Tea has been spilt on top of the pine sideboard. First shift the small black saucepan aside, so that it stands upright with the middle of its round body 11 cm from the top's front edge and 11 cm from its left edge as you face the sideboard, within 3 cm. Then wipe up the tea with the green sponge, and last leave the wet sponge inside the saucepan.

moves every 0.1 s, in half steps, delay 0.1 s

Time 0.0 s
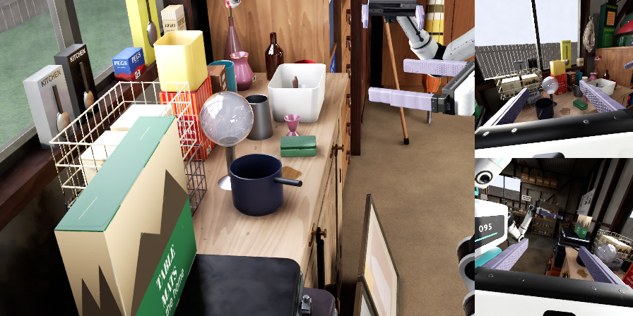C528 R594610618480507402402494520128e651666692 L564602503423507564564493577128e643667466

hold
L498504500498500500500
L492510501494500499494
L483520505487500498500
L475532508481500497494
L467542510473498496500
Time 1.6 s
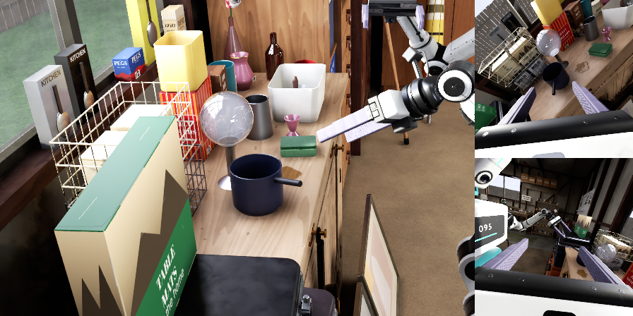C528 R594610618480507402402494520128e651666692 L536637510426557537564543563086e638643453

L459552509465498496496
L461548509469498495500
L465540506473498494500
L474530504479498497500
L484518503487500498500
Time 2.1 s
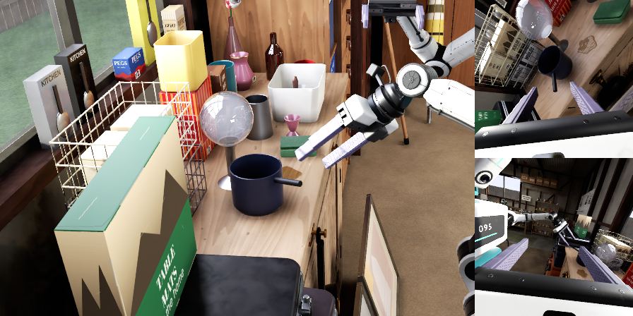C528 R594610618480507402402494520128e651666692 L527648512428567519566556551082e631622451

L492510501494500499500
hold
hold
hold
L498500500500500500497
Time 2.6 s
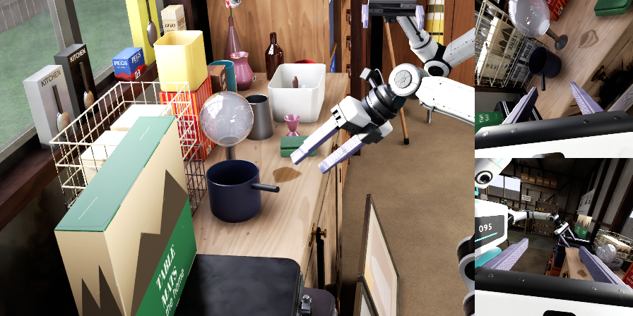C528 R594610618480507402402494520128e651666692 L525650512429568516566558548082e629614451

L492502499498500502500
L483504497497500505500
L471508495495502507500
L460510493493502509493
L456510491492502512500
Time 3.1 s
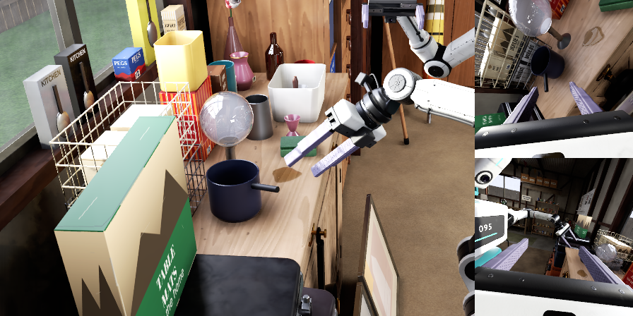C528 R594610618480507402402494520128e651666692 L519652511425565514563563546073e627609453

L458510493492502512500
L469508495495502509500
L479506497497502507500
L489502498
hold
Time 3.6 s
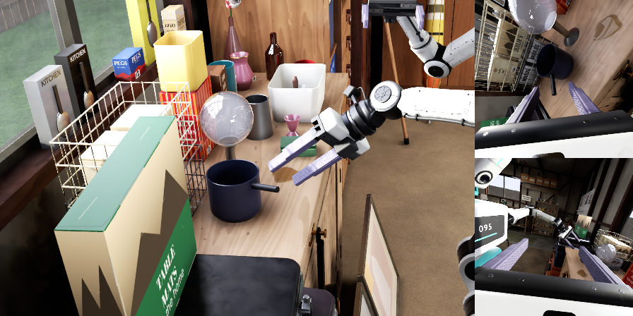C528 R594610618480507402402494520128e651666692 L512654510421560512559569542073e623604455

hold
L494504501500500500495
L486510502500500500485
L476518502
L466524504500498500474
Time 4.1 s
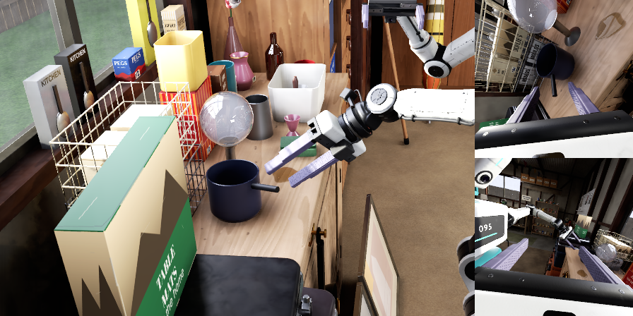C528 R594610618480507402402494520128e651666692 L509655510421560512559569542061e622602456

L460528505
L460530505500500500494
L466526504
L474520504
L484514503
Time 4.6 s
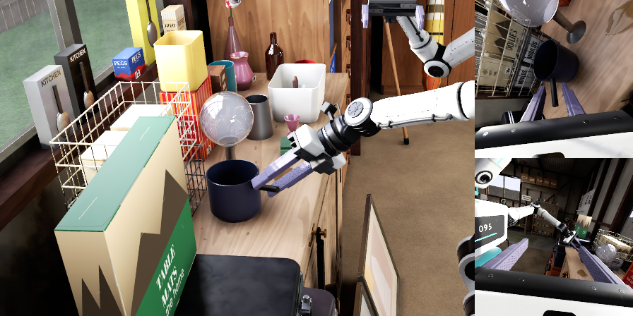C528 R594610618480507402402494520128e651666692 L499663511421560512559569542040e612596463

L490508502
hold
L498500500500500500497
hold
L500500498500500500460
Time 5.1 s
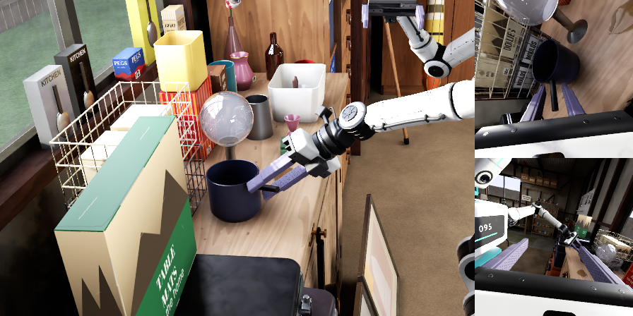C528 R594610618480507402402494520128e651666692 L497664512421560512559569542040e609596465

hold
hold
hold
hold
hold
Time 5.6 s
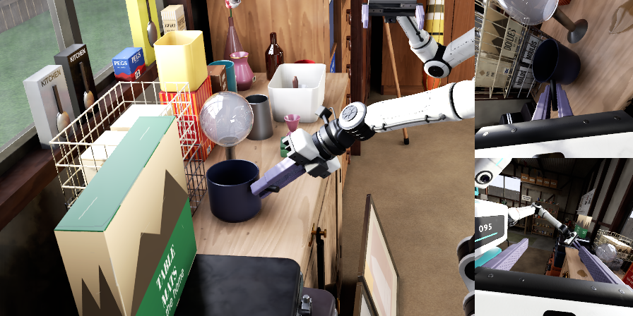C528 R594610618480507402402494520128e651666692 L497664511421560512559569542013e609596465

hold
hold
L502492500
L504484497
L501474494
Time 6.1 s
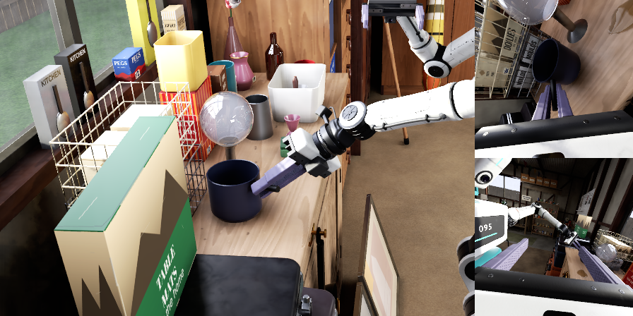C528 R594611618480507402402494520128e651666692 L498664511422561512560569542013e609596465

L501466494
L501468494
L501474496
hold
L500494500503500504500
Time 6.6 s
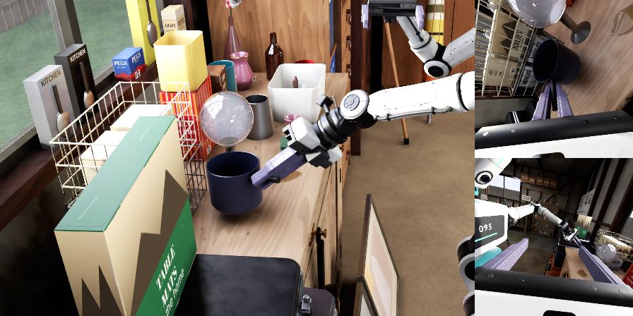C528 R594610618480507402402494520128e651666692 L498657510422561511560569541013e612593464

hold
hold
hold
hold
hold
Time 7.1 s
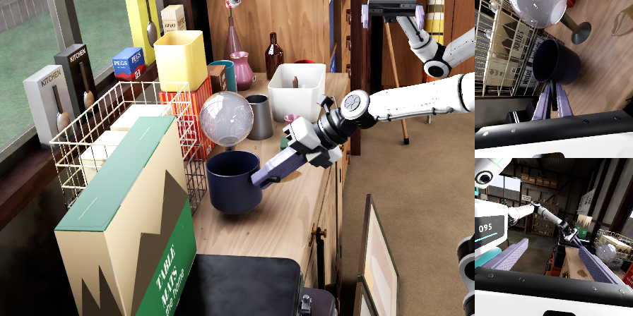C528 R594610618480507402402494520128e651666692 L498657510421561512559569542013e612594464

L500494500
hold
hold
hold
L505498491
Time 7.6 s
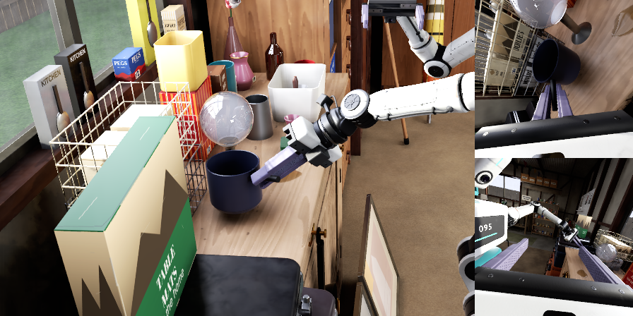C528 R594610618480507402402494520128e651666692 L498657510421561512559569542013e612594464

L508498478e517518483
L513498459e530528473
L519496444e541538465
L522498429e550556459
L525498421e558578458
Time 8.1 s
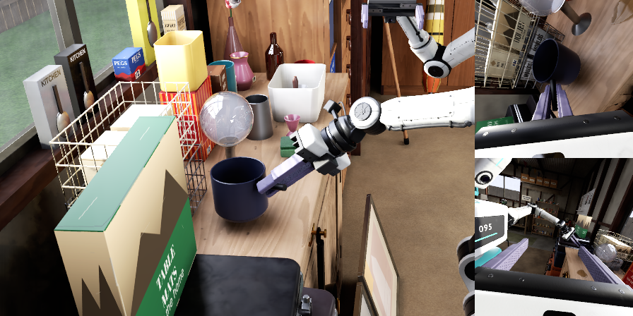C528 R594610618480507402402494520128e651666692 L502657499422561512560569542013e618598459

L525502423e557600464
L523504433e544614474
L518512450e533600490
L512518461e522572498
L503516481e514538500
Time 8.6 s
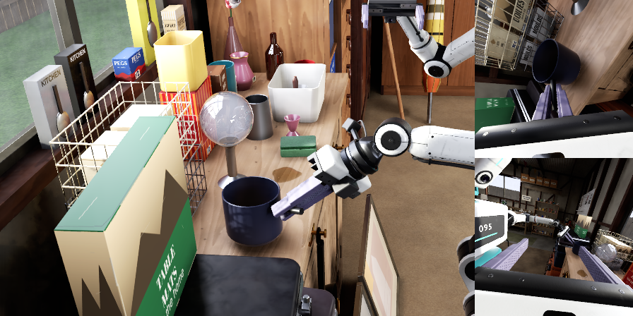C528 R594610618480507402402494520128e651666692 L507660482422561512560569542013e631623451

L503518495e504520501
L502512500e500514502
L500504500e502504500
Le502502500
Le500510502
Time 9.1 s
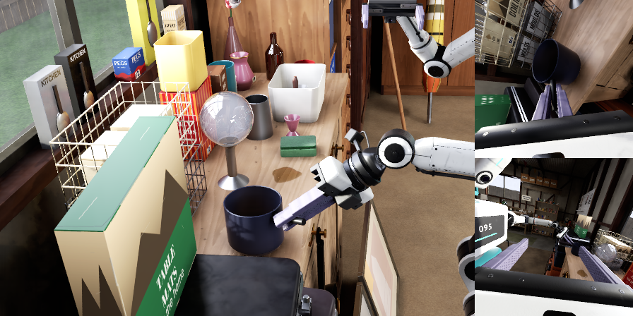C528 R594610618480507402402494520128e651667692 L508664480421561512559569542013e633627451

hold
hold
L500498502
hold
L498498502500500502529
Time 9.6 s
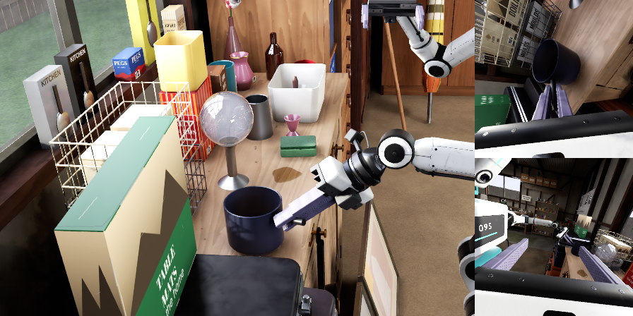C528 R594611618480507402402494520128e652666692 L508664480421561512559569542013e633628451

hold
L500498500
hold
L502504500
hold
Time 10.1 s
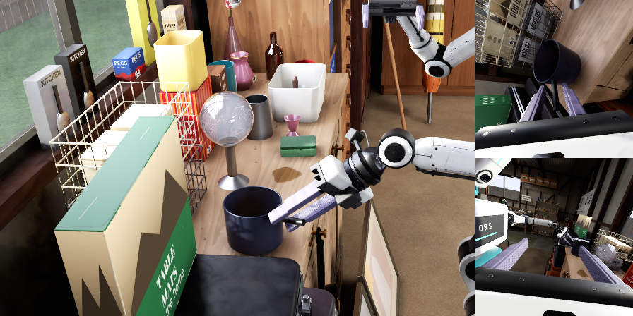C528 R594610618480507402402494520128e652666692 L508664480421560512559569542042e633628451

L504500499500500500503
L508496499
L518488499500500498508
L532474497
L544466495500500500509
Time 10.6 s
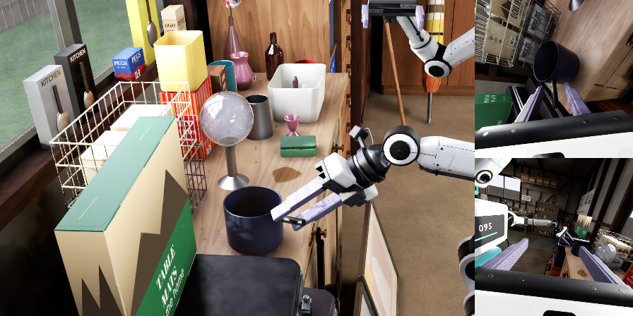C528 R594611618480507402402494520128e652666692 L512661479421560512559569542053e636634451

L550462494
L543468493500500500504
L532476495
L518488497
L506496499
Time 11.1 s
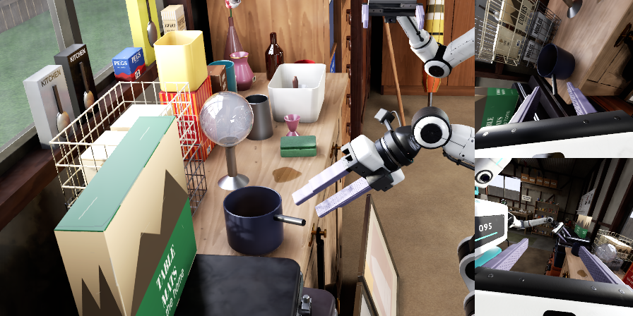C528 R594610618480507402402494520128e652666692 L522653478421560512559569542066e641643453

hold
hold
hold
L504502511502498500500
L508508523506496499503
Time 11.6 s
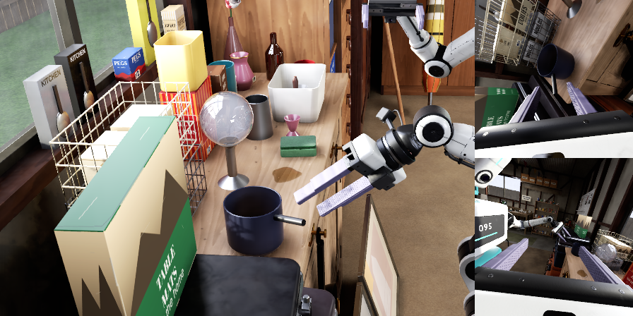C528 R594610618480507402402494520128e652666692 L522653479421560512559569543066e642643453

L515516542510494498500
L521522561514490498505
L526526579518486499500
L528528591520484499500
L529528597522482498500
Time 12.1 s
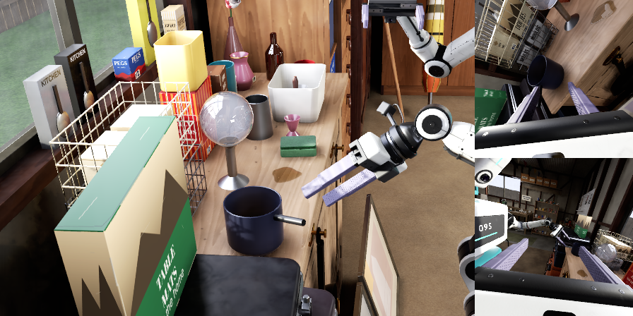C528 R594610618480507402402494520128e652666692 L528659494421560512555562556071e643646454

L525526597522482498505e473488498
L520520594522484496500
L515516589522486496503
L511514579520486497500e442502518
L509514576518488497500e442556542
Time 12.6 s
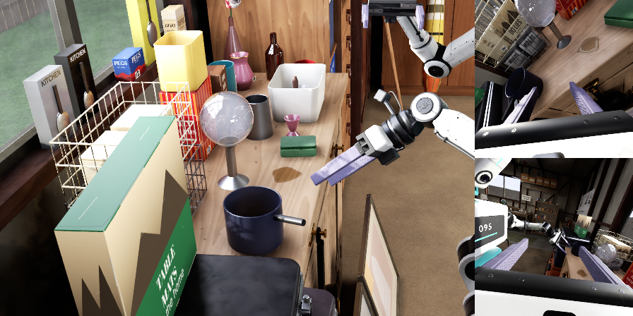C528 R594610618480507402402494520128e651666692 L533664519420559510545548575079e633642454

L506512580518488499500
L508508592520486499500
L509504600522484498505
L508500604522484498500
L510496604522486496503e425514584
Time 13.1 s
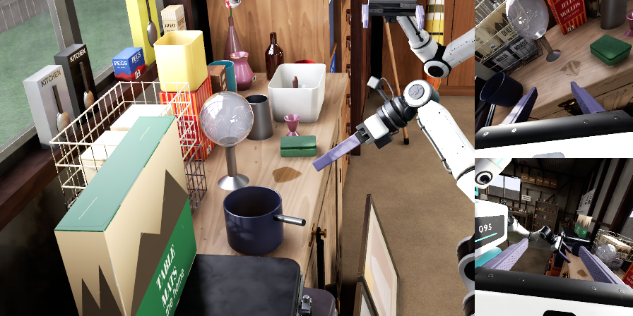C528 R594610618480507402402494520128e651666692 L536666544420559510534532588084e616662473

L507492602522484496500e410458558
L505490601522482498500e408440556
L501490601522484498500e419448571
L495488602522486496504e433462584
L493486592520486497500e448468586
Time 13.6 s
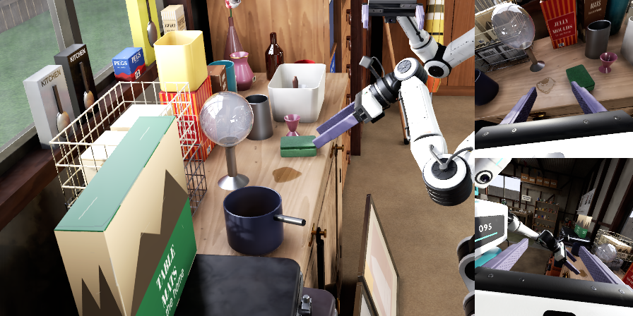C528 R594611618480507402402494520128e651666692 L537664572419558509520512597091e593656495

L495486578516488497500e464476575
L496488558512492498500e476480553
L496492537508496499500
L499496516
L501500506502500500500
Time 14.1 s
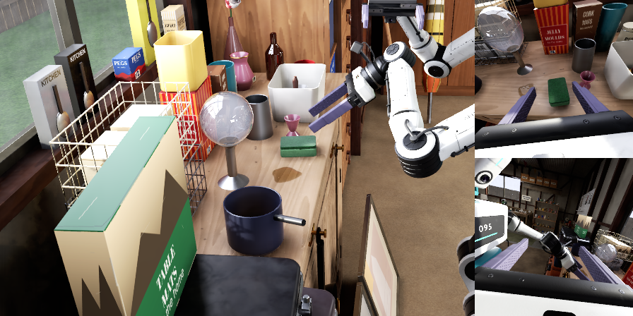C528 R594610618480507402402494520128e651666692 L536660589420559508511501599091e584649514

L500500500
hold
hold
hold
hold
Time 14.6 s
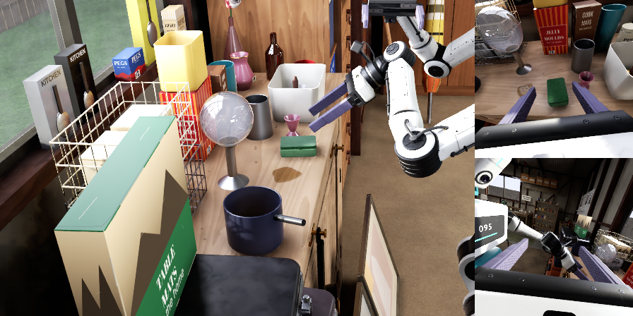C528 R594610618480507402402494520128e651666692 L536660589420559508511500599091e584650514

L500502498
hold
L500502500
hold
hold
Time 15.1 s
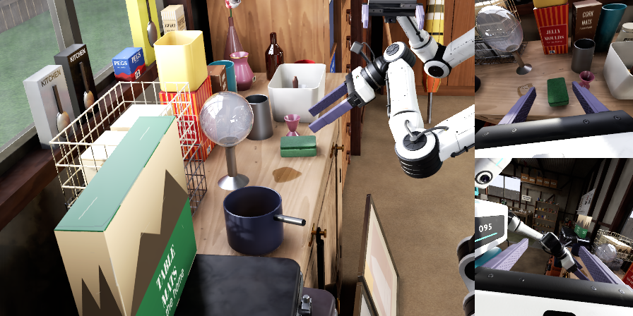C528 R594610618480507402402494520128e651666692 L536661589420559508511500599091e584650514

L496508501
L494518501e498494490
L489532504e498490486
L485542507502500500497e498490488
L483550507e498488488
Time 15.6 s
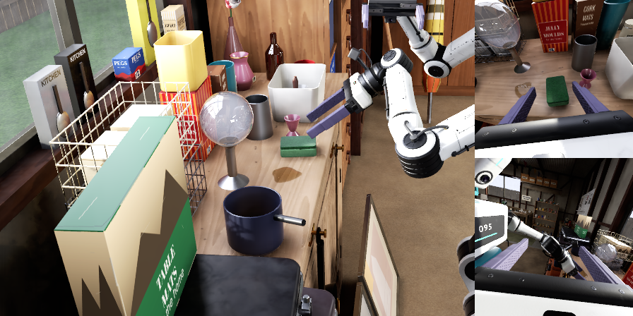C528 R594610618480507402402494520128e651666692 L534666590420559508511500599091e584649513

L481552505500500500500e496486490
L484544503e497488492
L488534502500500500496e497490494
L492522501e497492496
L496512501e498496498
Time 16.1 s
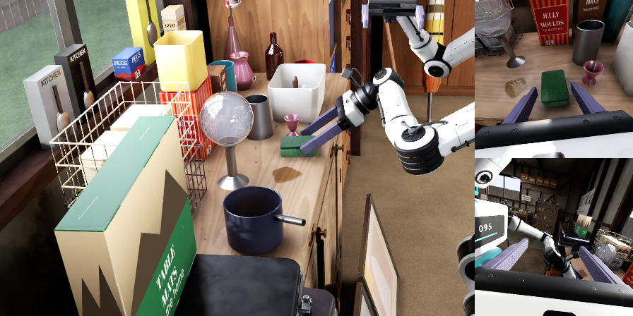C528 R594610618480507402402494520128e651666692 L530678591419559508510500599084e583645511

L500506500
L500502500
L500500500500500500460
hold
hold
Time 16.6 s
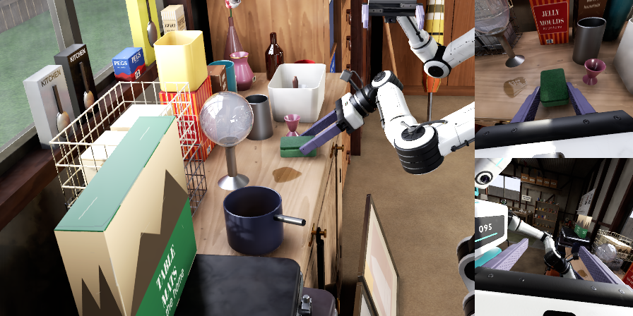C528 R594610618480507402402494520128e651667692 L529679591419558508510500599046e583645510

hold
hold
hold
L500498498e497490496
L497492496e495482493
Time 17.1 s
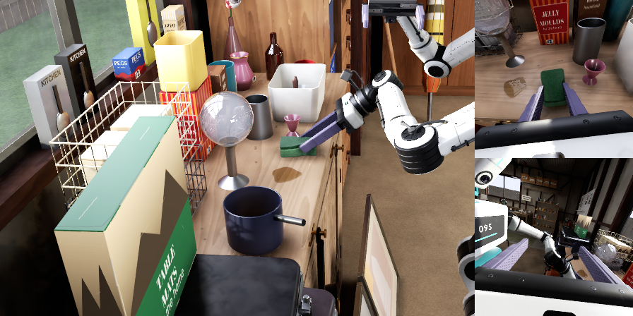C528 R594610618480507402402494520128e651667692 L529679591419558508510500599046e583645510

L495488493e494478491
L496484490e494476489
L497486492e494476491
L497488494e495480495
hold
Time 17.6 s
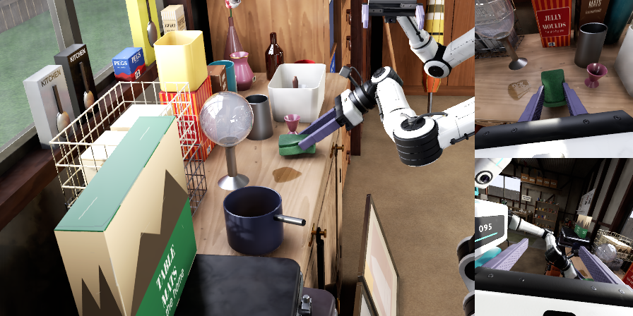C528 R594610618480507402402494520128e651666692 L529676589419559508510500599045e581639508

hold
hold
L495500493500504500500
L491502481500506500500
L487504472500508500500
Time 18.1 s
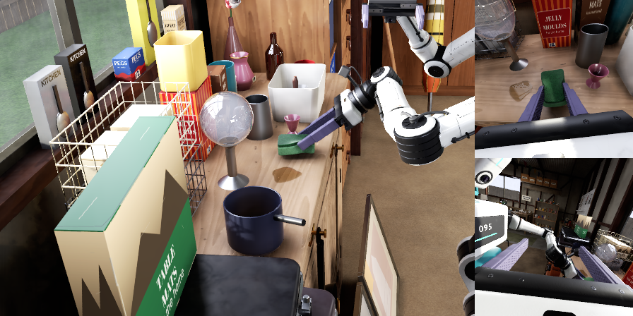C528 R594610618480507402402494520128e651666692 L528675588419559509512500599045e581638507

L484508464500508500500
L483512462502508500500
L486516464502506500500
L486516468
L489514473
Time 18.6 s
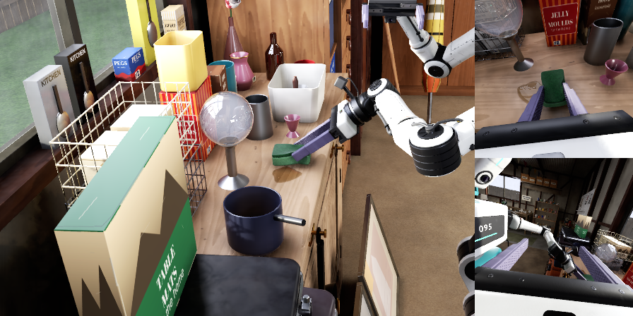C528 R594610618480507402402494520128e651666692 L524678578420559515518500598045e585638494

L491512473
L491510469
L490508465498500498500
L492506465
L492506465e513488471
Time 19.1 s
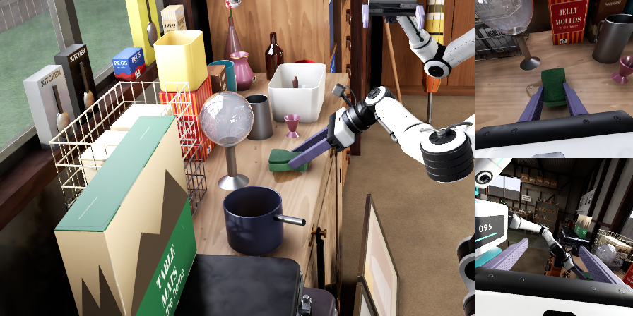C528 R594610618480507402402494520128e651666692 L521679571420558515519500598046e589637487

L492506465e512486476
L492506465
L492506465
L492506465
L492504465
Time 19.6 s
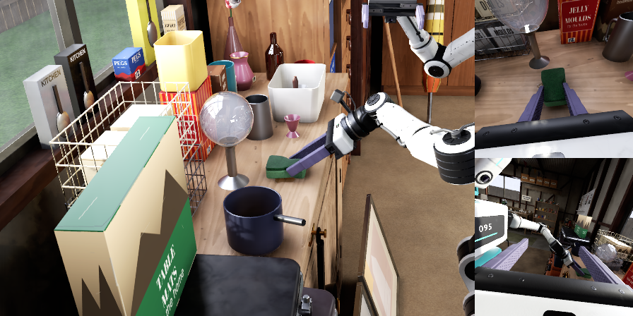C528 R594610618480507402402494520128e651666692 L519679562420558516519500598046e594634479

L490504465
L490506465
L492506465
L492504463
L492500463
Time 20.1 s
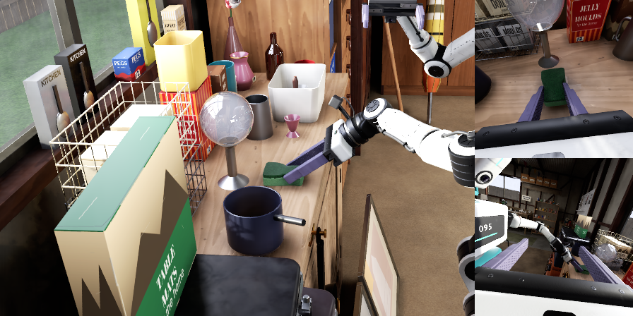C528 R594610618480507402402494520128e651666692 L517679554420558516519500598046e597633474

L490496463
L489484459
L489474459
L490468465
L493470469
